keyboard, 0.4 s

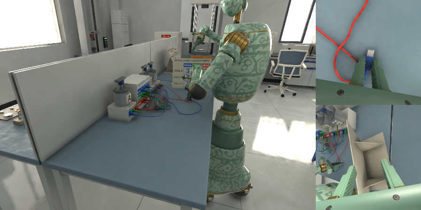R 336 186 1754, -51 75 -42, 1 49 87, 50. L 234 482 1242, -16 97 18, 78 1 63, 14. Base. Camera 499, 0 40 92, 100 -1 0

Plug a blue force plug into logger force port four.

L> d1 r6 x14
